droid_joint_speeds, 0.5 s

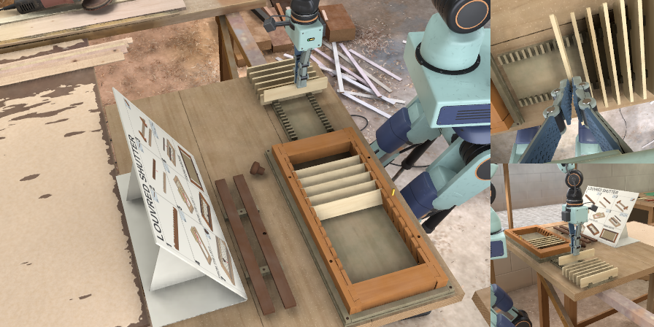R joints -6 20 -18 133 14 28 -38, 369 -63 88, 1 0 -100, 25 -97 0, 4. Torso joints 338. Camera 548 1135 1056, -2 -69 -73, -100 5 -2

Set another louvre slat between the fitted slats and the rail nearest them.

[0.32, 0.02, 0.33, -0.07, 0.57, 0.45, -0.46, 1.00, 0.000]
